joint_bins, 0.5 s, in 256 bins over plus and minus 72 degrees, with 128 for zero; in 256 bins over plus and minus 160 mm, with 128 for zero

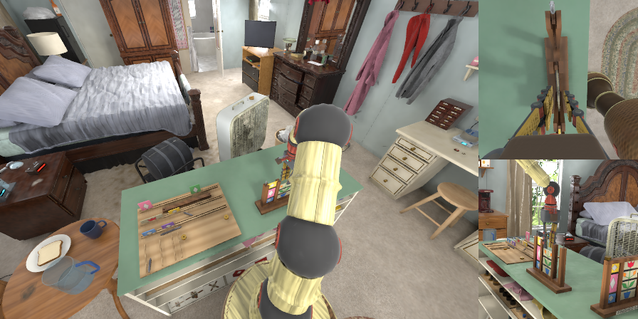R joints 53 16 29 89 0 46 52, 376 -466 198, 0 0 -100, -96 27 0, 24. Torso joints 297. Base. Camera 41 133 954, 56 -45 -69, -63 -78 0

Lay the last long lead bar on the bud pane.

127 119 119 126 128 147 126 153 128 128 128 128
